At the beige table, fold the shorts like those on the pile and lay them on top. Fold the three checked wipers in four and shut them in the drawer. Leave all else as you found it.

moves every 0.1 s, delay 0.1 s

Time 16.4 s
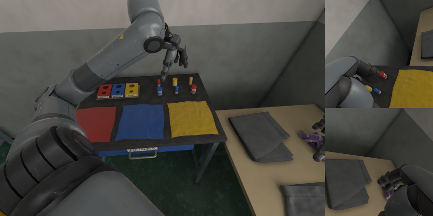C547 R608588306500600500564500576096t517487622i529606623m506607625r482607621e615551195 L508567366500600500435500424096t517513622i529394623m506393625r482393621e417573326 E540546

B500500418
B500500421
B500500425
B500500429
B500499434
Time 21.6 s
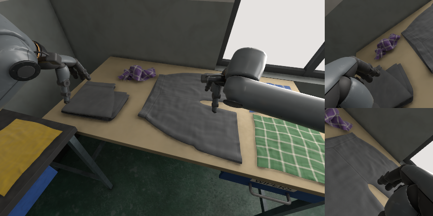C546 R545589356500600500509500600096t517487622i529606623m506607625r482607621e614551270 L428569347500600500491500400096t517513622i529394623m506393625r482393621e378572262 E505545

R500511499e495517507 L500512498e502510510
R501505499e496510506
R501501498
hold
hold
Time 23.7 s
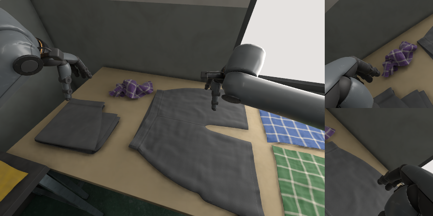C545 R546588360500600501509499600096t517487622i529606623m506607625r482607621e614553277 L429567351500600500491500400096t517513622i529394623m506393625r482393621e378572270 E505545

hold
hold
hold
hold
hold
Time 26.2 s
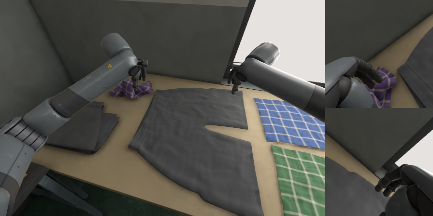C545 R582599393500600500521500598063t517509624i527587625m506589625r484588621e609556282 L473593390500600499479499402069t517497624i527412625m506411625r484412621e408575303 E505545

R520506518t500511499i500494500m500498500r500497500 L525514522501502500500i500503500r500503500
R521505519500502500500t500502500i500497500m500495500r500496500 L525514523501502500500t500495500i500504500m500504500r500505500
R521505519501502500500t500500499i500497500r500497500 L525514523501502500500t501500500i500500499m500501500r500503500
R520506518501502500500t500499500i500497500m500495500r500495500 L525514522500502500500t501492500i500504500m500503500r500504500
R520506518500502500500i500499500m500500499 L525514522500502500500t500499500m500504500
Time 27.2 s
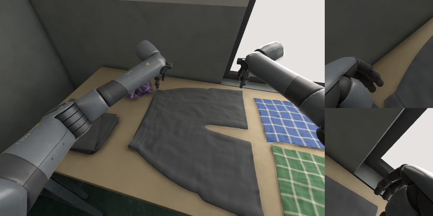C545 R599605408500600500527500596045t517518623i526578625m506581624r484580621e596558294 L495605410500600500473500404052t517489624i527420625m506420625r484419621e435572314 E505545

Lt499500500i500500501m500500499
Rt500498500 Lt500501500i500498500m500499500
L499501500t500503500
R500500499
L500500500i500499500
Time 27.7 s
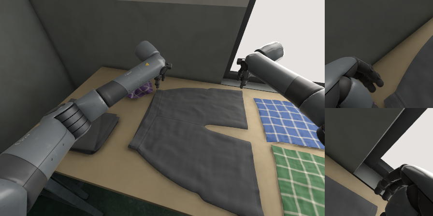C545 R600605408500600500527500596050t517514623i527580625m506580624r484580621e596558294 L494605410500600500473500404050t517487624i526421625m506420625r484420621e435573314 E505545

R500500500
hold
hold
R501508503 L500508502
R502516506 L501516505
R501520507 L502521507
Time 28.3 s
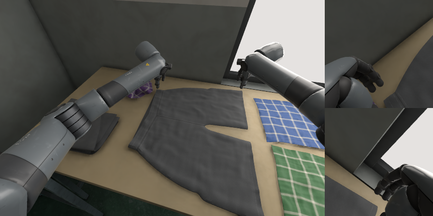C545 R600606409500600500527500596050t517514623i527580625m506580624r484580621e595559295 L495606410500600500473500404050t517487624i527420625m506420625r484420621e435573314 E505545

R502519507 L502520507
R502519507 L502518506
R501518507 L501518506
R501519507 L501519506
R502518507 L501518506
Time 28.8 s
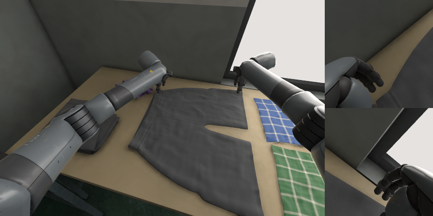C545 R601617413500600500527500596050t517514623i527580625m506580624r484580621e586562300 L496617414500600500473500404050t517487624i527420625m506420625r484420621e440575314 E505545

R501511504 L501511503
L500503501
hold
hold
hold
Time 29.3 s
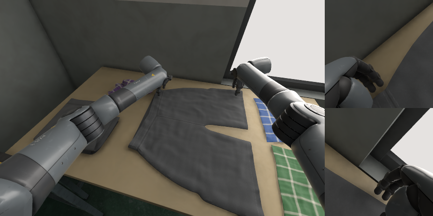C545 R601622414500600500527500596050t517514623i527580625m506580624r484580621e578563303 L496622415500600500473500404050t517487624i527420625m506420625r484420621e443575314 E505545

hold
hold
hold
hold
R500501500 L500502500
R500503500 L500504500
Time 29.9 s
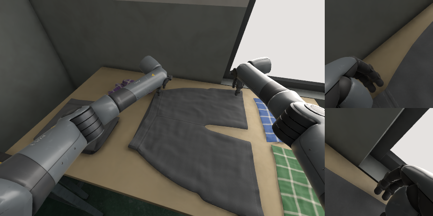C545 R601622414500600500527500596050t517514623i527580625m506580624r484580621e578563303 L496622415500600500473500404050t517487624i527420625m506420625r484420621e443575313 E505545

hold
R499501500
hold
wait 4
L500499499
hold
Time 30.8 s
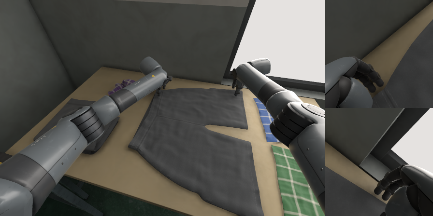C545 R601623414500600500527500596050t517514623i527580625m506580624r484580621e577563303 L496623415500600500473500404050t517487624i527420625m506420625r484420621e444576313 E505545

hold
hold
R500502500 L500502500
R500503500 L500503500
R500502500 L500503500
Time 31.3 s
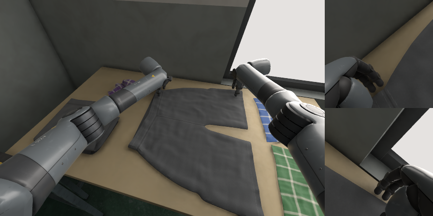C545 R601623414500600500527500596050t517514623i527580625m506580624r484580621e576563304 L496623415500600500473500404050t517487624i527420625m506420625r484420621e443576313 E505545

hold
hold
hold
hold
R500502500 L500502500
R500503500e502500498 L500503499
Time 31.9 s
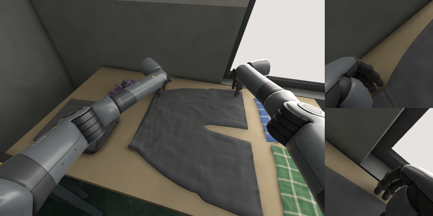C545 R601624414500600500527500596050t517514623i527580625m506580624r484580621e575563304 L496624415500600500473500404050t517487624i527420625m506420625r484420621e444576313 E505545

R500502500e503500498
Re501500498
hold
L500500500
hold
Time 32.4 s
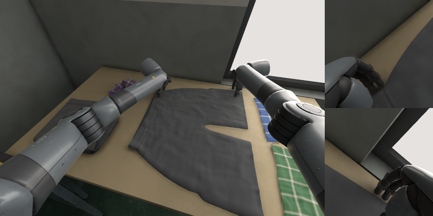C545 R601624414500600500527500596050t517514623i527580625m506580624r484580621e575563304 L496624415500600500473500404050t517487624i527420625m506420625r484420621e444576313 E505545

hold
R500503499 L500502500
R500504499e493500502 L500503500
Re492499502 L500503500
hold
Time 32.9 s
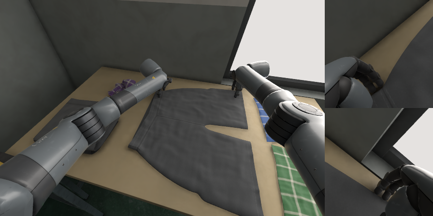C545 R601625414500600500527500596050t517514623i527580625m506580624r484580621e574563305 L496625415500600500473500404050t517487624i527420625m506420625r484420621e444576313 E505545

hold
R500500501 Lt500499500
hold
hold
R499502500
R500503500e498496500
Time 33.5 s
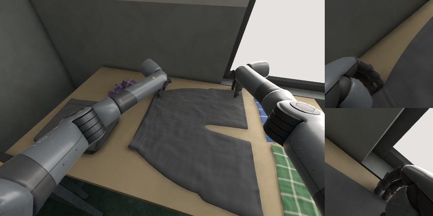C545 R601625414500600500527500596050t517514623i527580625m506580624r484580621e573563305 L496625415500600500473500404050t517487623i527420625m506420625r484420621e444576313 E505545

hold
hold
hold
Rt500502500i500497500m500498500r500498500e510500496 L500501499t500497500i500502500m500502500r500502500
R500502499t500506500m500499500r501494500 L499501499t500493500i500504500r501506500
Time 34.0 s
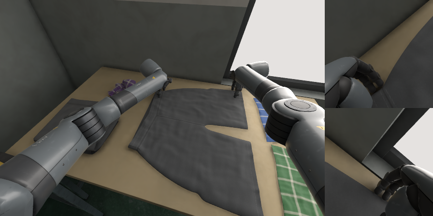C545 R601626414500600500527500596050t517514623i527580625m506580624r484580621e572562305 L496625415500600500473500404050t517486623i527420625m506420625r484420621e444576313 E505545

R500502498t501516498i499492499m500496500 L499502498t501484498i499509499m500505499r501506500
R500502498t502526495i499487498m500493499r500495500 L499502498t502475495i499514498m500508499r500505500
R500502498t502527493i499485497m500491498r500496500 Lt502473493i499515497m500509498r500505500
R499502498t502519494i499488497m500491498r501494500 L499501499i499511498m500509499r501506500
Rt501508498i499493499m500493500r501493500 L499500498t500494499m500507499r501508500
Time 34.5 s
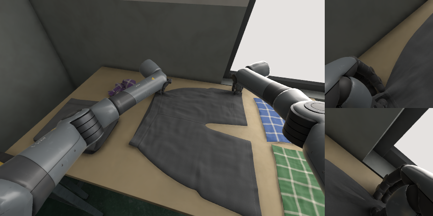C545 R601626413500600500527500596012t518540619i525565623m506571623r485572621e581561302 L496625414501600500473500404010t518460619i525436622m506430623r485428621e443577313 E505545

R499501498t500500501i500497500r501494500 L499500498t500503502i500502500m500504500r501507500
R500502497t499498502r500495500 L499500498t499506504i500501501r501506500
R500502497t499498502i500498500m500498500r500496500 L499501498t499506503i500500501m500501501r500504500e496499500
Rt499497502i500499501r500496500 L499500498t499505502i500499501r500503500e495498500
R500502498t500499500i500498500m500498500 L500500498t500502501i500501500m500502501r500503500
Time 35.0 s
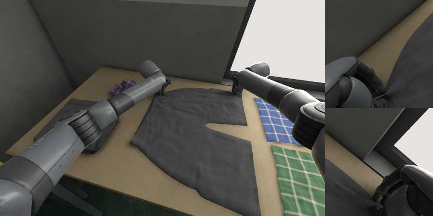C545 R600626412500600500527500596007t518540620i525562623m506566623r486564621e585560301 L495625413500600500473500404009t518462621i525438623m506435623r486438621e441578312 E505545

R499502497t500502499i500496499m500497500r500497500 L500501498r500503500
Rt500505499i500495499m500496500 L500501498t500499500i500502500m500502500
R500502498t501511497i499493498m500495499 L499501498t500494498i500505499m500504499r500502500
R500502498t501514495i499491497m500495498r500499500 L499501498t501491497i499507498m500504499
R500502497t501515494i499489497m500494499r500498500 L499501498t502485494i499510497m500506498
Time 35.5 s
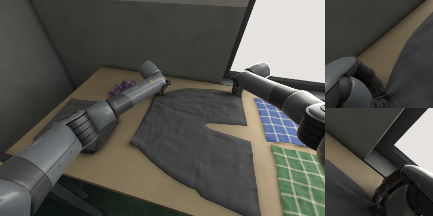C545 R600626412500600500527500596003t518542620i525560623m506562623r486560621e588560300 L495625412500600500473500404004t518460621i525441623m506438624r486441621e439578312 E505545

R499503497t501515493m500494498 Lt502485494i499510497m500506498r500501500
R499503497t502516493i499488496m500494498r500498500 L499501498t502485494i499511496m500506498r500502500
Rt502516493i499487496m500494498r500497500 Lt502484493i499512495m500506498r500502500
R500504498i499487495 L499502498i499513495m500506498r500502500
R500504498t502517493i499486495m500493498 L500502498t502484493i499514495m500506498r500502500
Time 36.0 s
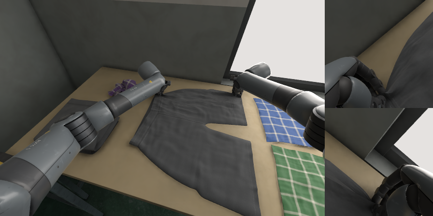C545 R600625411500600500527500596000t518543620i525559624m506560623r487557621e590559298 L495625411500600501473501404000t517456620i525441624m506441623r487443621e438579312 E505545

R500504498t502517492i499486495r500498500 Lm500507498
Lt503484493
Rt502518492i499485495m500493497 Lt503483492i499515494r500501500
Lm500507497r500502500
hold
Rt502519491i499484494m500492497r500499500
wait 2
R500498498r500499499 L500497499
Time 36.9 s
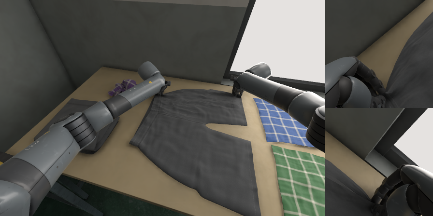C545 R600625410500600500527499596000t518543621i525559624m506559624r487555621e591559298 L495625411501600501473501404000t517456620i525442624m506442624r487447621e437579312 E505545

R500492496 L500491499
R500487496r500499500 L500488498m500507497
R499484497m500493497 L499486498
R499483497t503520491e507489496 L499486497
R498484497i499484494e507487495 L499486498
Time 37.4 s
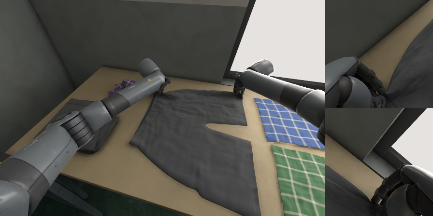C545 R599620408500600500527500596000t517543621i525559624m506558624r487554621e596555295 L494620409500600500473500404000t517456620i525442624m506443624r487447621e435578312 E505545

R499485496m500493497 L500487498
R500486496r500499500 L499488498
R500491498m500492497 L499492498
hold
Ri499483493
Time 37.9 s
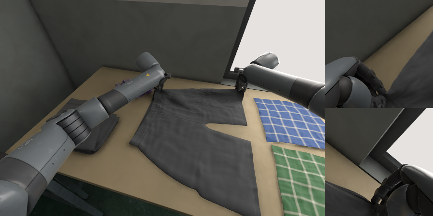C545 R599614407500600500527500596000t517543621i525559625m506558624r487553621e598551294 L494615408500600500473500404000t517456620i525442624m506443624r487447621e434577312 E505545

Rt503521490
hold
hold
hold
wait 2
R498489496 L499496498
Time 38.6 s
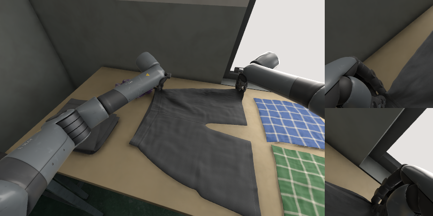C545 R599614407500600500527500596000t517543621i525558625m506557624r487553621e598551293 L494615408500600500473500404000t517456620i525442624m506443624r487447621e434577312 E505545

R497478493 L498493496
R497472491r500499500 L497491495
R496474490 L497492496
R496476490 L497492496
R495477489 L497493496
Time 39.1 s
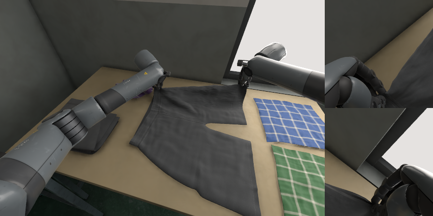C545 R597602403500600500527500596000t517543621i525558625m506557624r487552621e603546290 L493611406500600500473500404000t517456620i525442624m506443624r487447621e432577312 E505545

R495477488 L498493496
R495477486e509485489 L497493496
R495478485 L497492495
R494478485 L497493495
R494479485 L497493495
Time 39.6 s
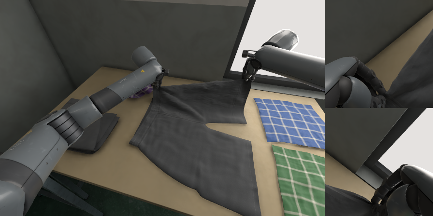C545 R595590396500600500527500596000t517543621i525558625m506557624r487552621e608539284 L492607404500600500473500404000t517456620i525442624m506443624r487447621e429577311 E505545

R494480484 L497493495
R494482482 L497493495
R494482482 L497494494
R494483481 L497494494
R493484481 L497494495
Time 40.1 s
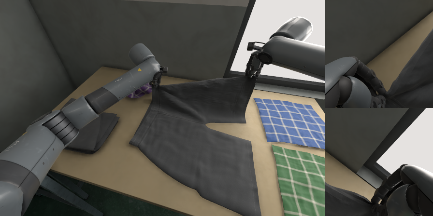C545 R591580387500600500527500596000t517543621i525558625m506557624r487552621e612534276 L490604401500600500473500404000t517456620i525442624m506443624r487447621e426577310 E505545

R493485480 L497494494
R493486480 L497495494
R493487479 L497495494
R493488479 L497495494e493496499
R493489478 L497495494
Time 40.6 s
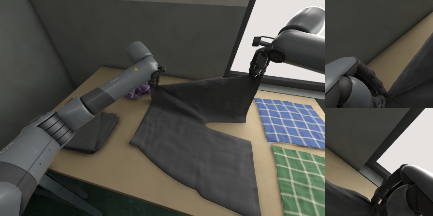C545 R587572375500600500527500596000t517543621i525558625m506557624r487552621e617530267 L489601398500600500473500404000t517456620i525442624m506443624r487447621e422576309 E505545

R493490477 L496495494
R492491477 L497496493t503482492
R493492479 L497496494
R496495487 L498497496
R499498496500501500500 Li499516494m500507497
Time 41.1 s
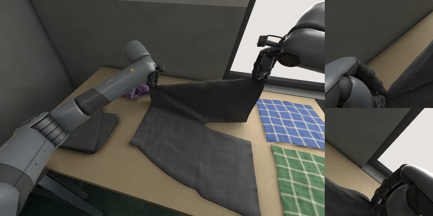C545 R584568364500600500527500596000t517543621i525559625m506557624r487552621e619528260 L487599395500600500473500404000t517455620i525442624m506443624r487447621e420576308 E505545

R499500500
hold
R500500500 Lr500501500
Lt503481491m500508497
hold
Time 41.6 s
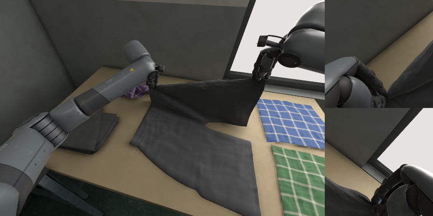C545 R584568364500600500528500596000t517543621i525559625m506557624r487552621e619527259 L487599395500600500473500404000t517456621i525442624m506443624r487448621e419576308 E505545

Li499516494
hold
hold
Li499517493
Lr500501500
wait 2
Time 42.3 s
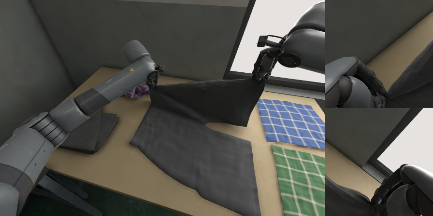C545 R584568364500600500528500596000t517543621i525559625m506557624r487552621e619527259 L487599395500600500473500404000t517456621i524442625m506444624r487448621e419576308 E505545

hold
hold
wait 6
B497500500
B487500500
B471500500
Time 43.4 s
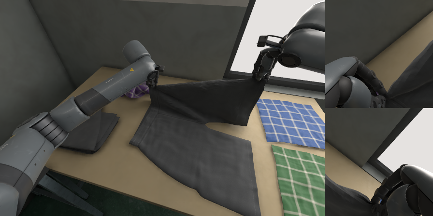C545 R583569364500600500528500596000t517543621i525559625m506557624r487552621e619527259 L487599395500600500473500404000t517456621i524442625m506444624r487449621e419576308 E505545

B457500500
B447500500
B443500498
B444500499
B451500500
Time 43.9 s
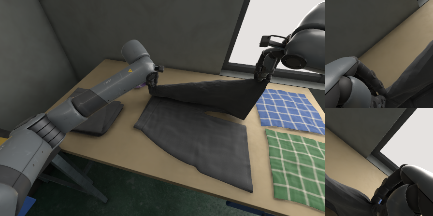C546 R583569360500600500527500596000t517543621i525559625m506557624r487552621e620527254 L487600391500600500473500404000t517456621i524442625m506444624r487449621e417577305 E505545

B462500500
B478500501
hold
hold
hold
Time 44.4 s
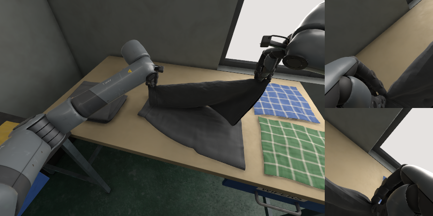C546 R583568360500600500528499596000t517543621i525559625m506557624r487552621e620527251 L487599391500600500473500404000t517456621i524442625m506444624r487449621e417577303 E505545

hold
hold
hold
hold
hold
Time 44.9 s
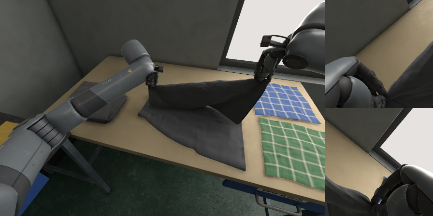C546 R583568360500600500527500596000t517543621i525559625m506557624r487552621e620527251 L487599391500600500473500404000t517456621i524442625m506444624r487449621e417577303 E505545

hold
hold
R500500498
R500501498
hold
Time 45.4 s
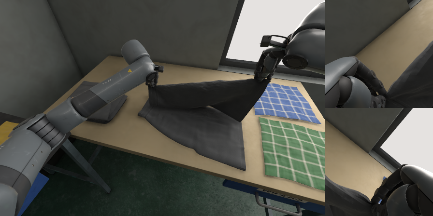C546 R583568360500600500528500596000t517543621i525559625m506557624r487552621e620527251 L487599391500600500473500404000t517456621i524442625m506444624r487449621e417577303 E505545

hold
hold
hold
hold
hold
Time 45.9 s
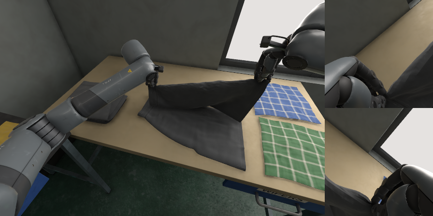C546 R583569360500600500527500596000t517543621i525559625m506557624r487552621e620527251 L487599391500600500473500404000t517456621i524442625m506444624r487449621e417577303 E505545

hold
hold
hold
hold
hold
